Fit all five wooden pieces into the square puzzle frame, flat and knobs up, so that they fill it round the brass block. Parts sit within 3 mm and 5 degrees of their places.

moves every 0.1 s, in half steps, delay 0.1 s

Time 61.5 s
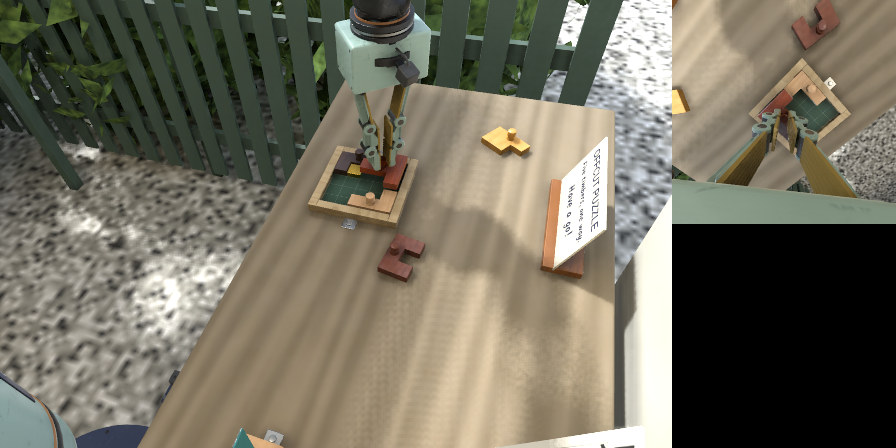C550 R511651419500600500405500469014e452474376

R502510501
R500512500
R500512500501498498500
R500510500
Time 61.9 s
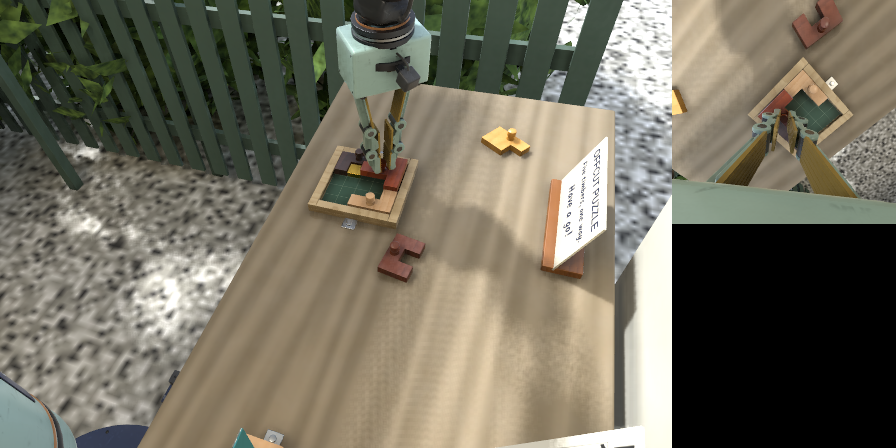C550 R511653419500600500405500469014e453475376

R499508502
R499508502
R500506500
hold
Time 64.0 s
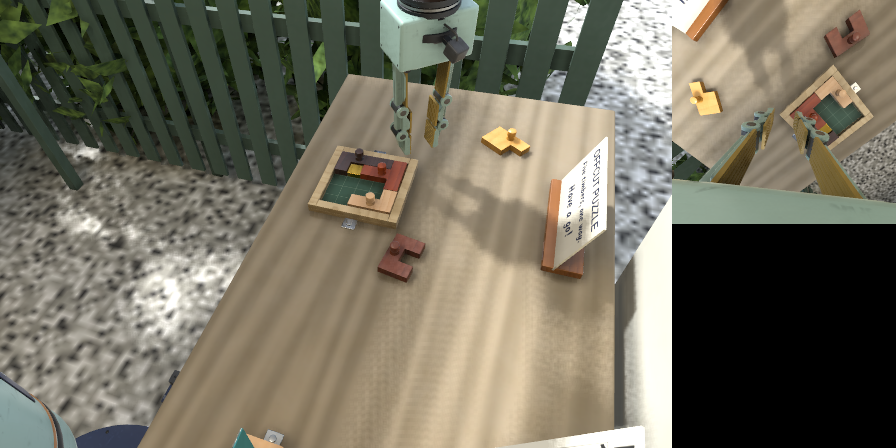C550 R531646425499600499405499467040e458480376

R625504542502498497500
R624504541503498495500
R622504540503498495500
R610506536503498495500
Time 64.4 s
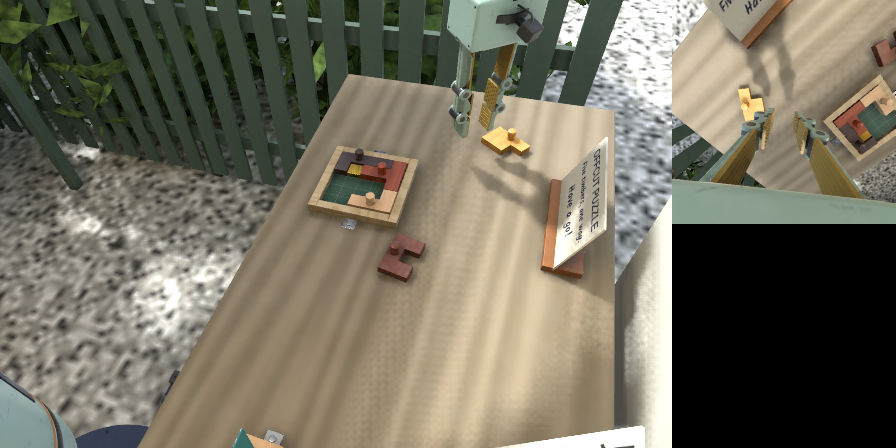C550 R557646434498600499406497466040e471500380

R592508533
R559514521
R533522511
R514522503
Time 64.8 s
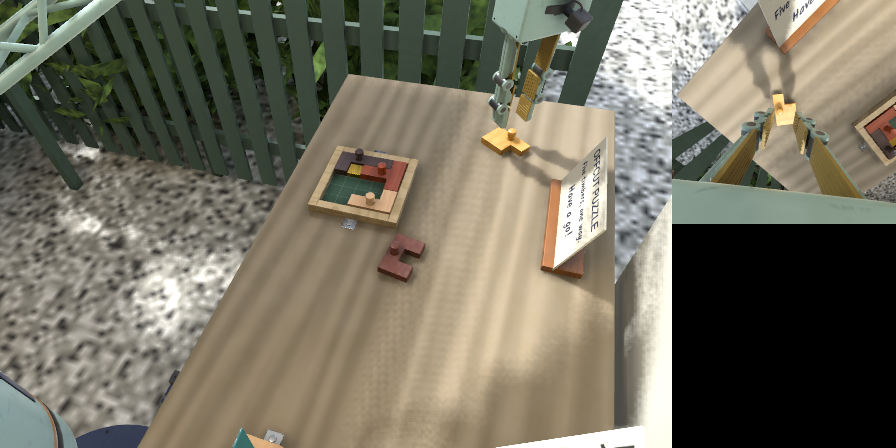C550 R574649440498600499406498465040e481522383

R506518501
hold
R500504500
hold
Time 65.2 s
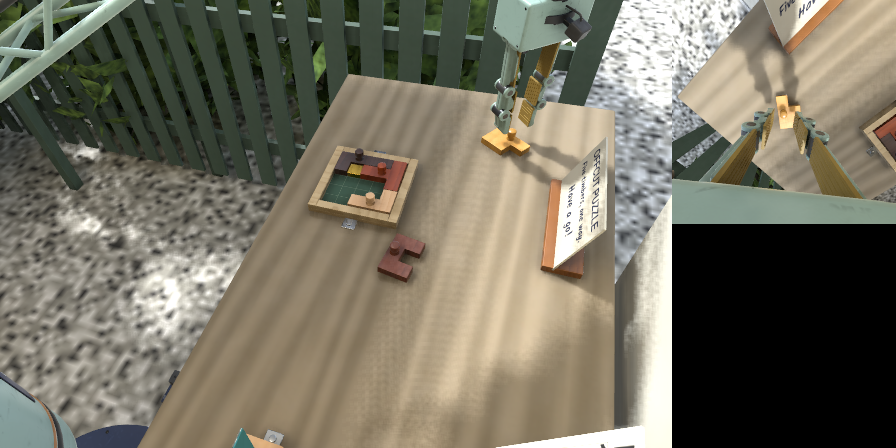C550 R575651440500600500406500465040e481523383

hold
R500512500
R500520500
R500528500
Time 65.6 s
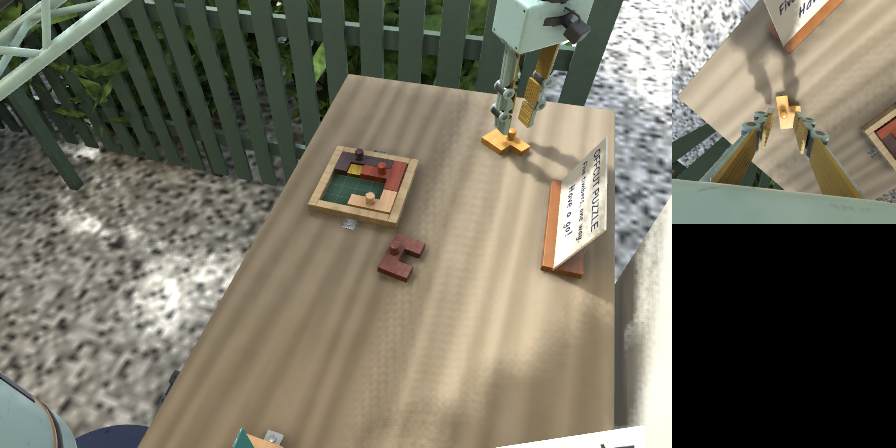C550 R575652440500600500406500465040e481522383

R500524500
R500518500
R500510500
hold
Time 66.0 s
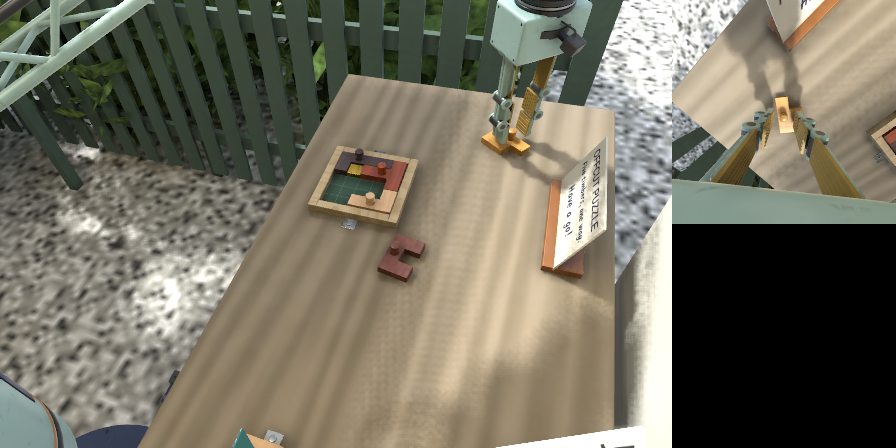C550 R575657440500600500406500465040e482526384

hold
R500500500500500500460
hold
hold
hold
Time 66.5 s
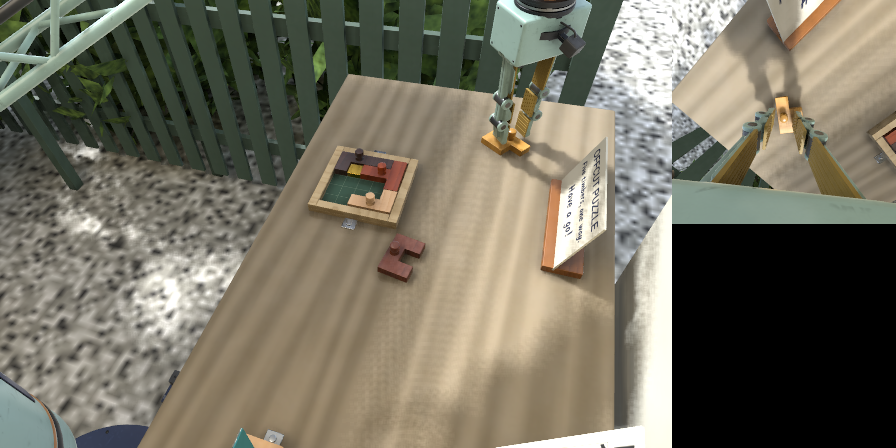C550 R575657440500600500406500465031e482526384

hold
hold
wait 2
R498486499
R495470497500506500500
